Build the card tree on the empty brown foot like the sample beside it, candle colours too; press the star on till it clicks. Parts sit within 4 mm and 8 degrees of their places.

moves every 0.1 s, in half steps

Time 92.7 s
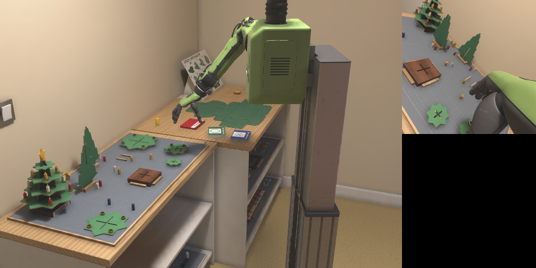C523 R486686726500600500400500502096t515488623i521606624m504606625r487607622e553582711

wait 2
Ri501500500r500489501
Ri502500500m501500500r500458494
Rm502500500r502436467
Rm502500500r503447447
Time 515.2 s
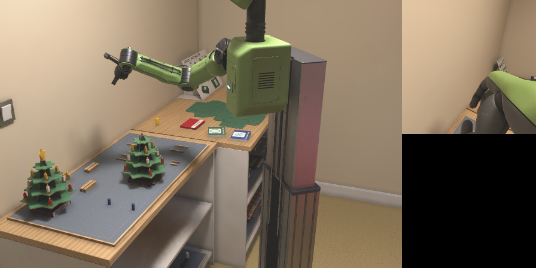C523 R403638722454585526516478596013t518527606i518566607m506543575r490540566e484633710

B563500500
B556500500
B547500500
B536500500
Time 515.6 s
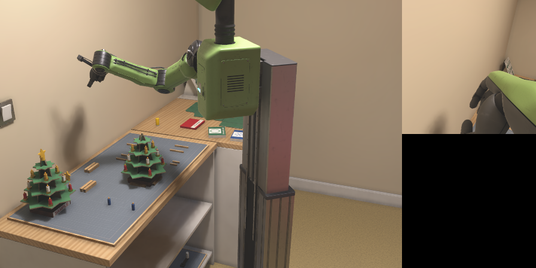C523 R379638716454585527516478596013t518527606i518566607m506543575r490540566e462633703

B524500500
B511500501
B503500508
B499500523
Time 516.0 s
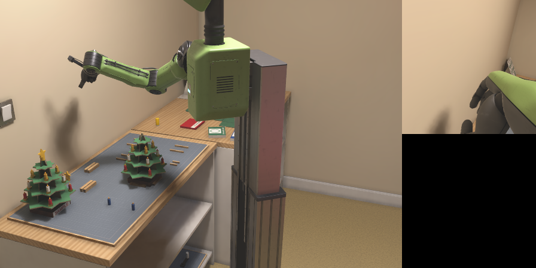C523 R373638713454585526515478596013t518527606i518566607m506543575r490540566e455633701

B499500542
R495500495 B500500557
B501500567
R497500494500500500500 B500500571
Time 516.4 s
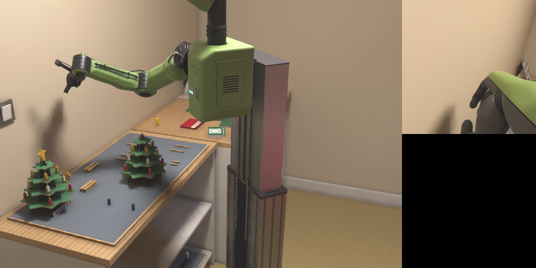C523 R358638690450585519501479598013t518527606i518566607m506543575r490540566e441633690

B500500570
B500500562
B500500550
B500500535
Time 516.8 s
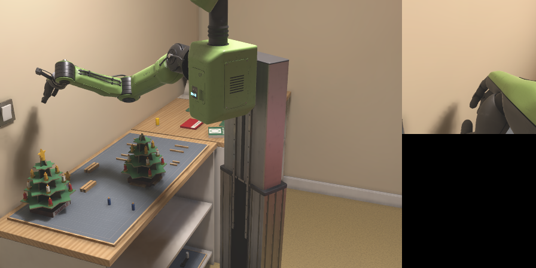C523 R346637658448585510483479596013t518527606i518566607m506543575r490540566e427633673

B500500518
R500500504
R502500504
hold
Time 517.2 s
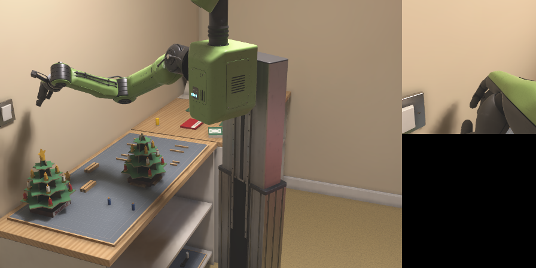C523 R344638653447585508480478596013t518527606i518566607m506543575r490540566e425633670

hold
hold
hold
R500506500
